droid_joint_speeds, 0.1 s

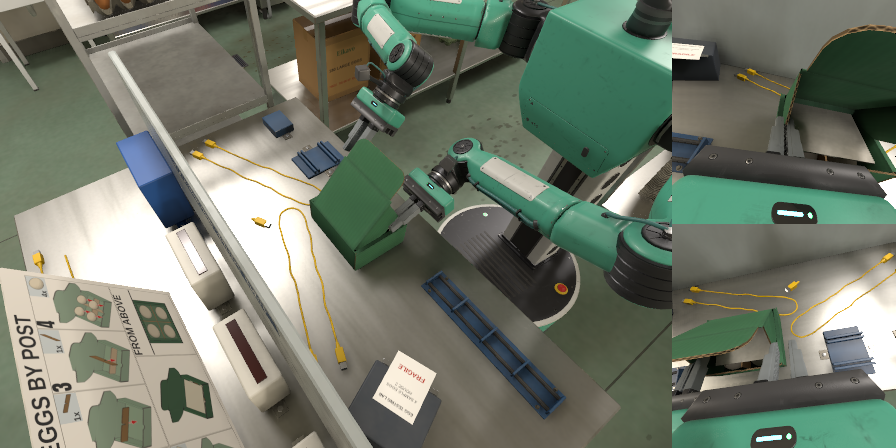R joints 93 47 -83 118 -123 81 68, 634 -175 147, 68 6 -73, 8 -100 0, 15. L joints 96 17 -108 113 -158 93 111, 643 7 84, 93 8 -35, 10 -100 2, 2. Torso joints 551. Base. Camera 967 360 726, -28 -52 -81, -87 49 -2

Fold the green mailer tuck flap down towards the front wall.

[0.34, 0.02, -0.05, -0.37, 0.87, -0.19, -1.42, 0.87, -0.01, 0.00, -0.01, 0.00, -0.01, 0.00, 0.01, 0.96, 0.006, 0.000, 0.000, 0.00]
